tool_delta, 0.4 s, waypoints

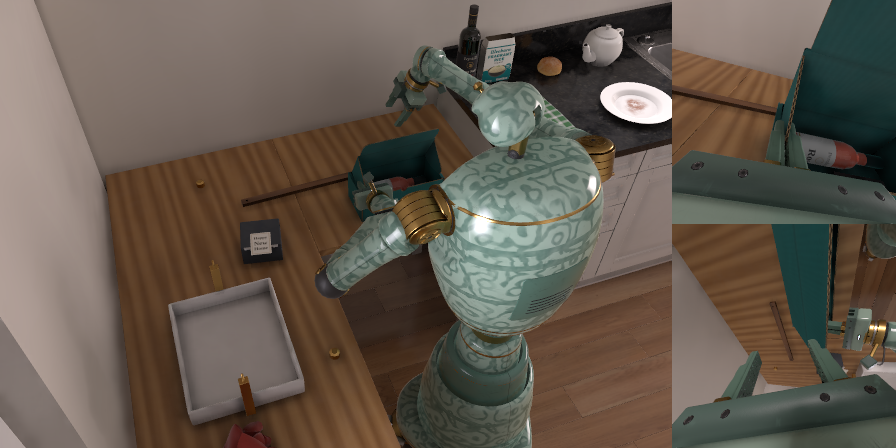R 148 1133 1561, -40 90 14, 30 27 -91, 66. L 51 1342 1479, -31 31 90, 94 -1 33, 2. Base. Camera 1467, -2 72 70, 100 2 0

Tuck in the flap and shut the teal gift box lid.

R500498501501500500500 L496501500499497500498
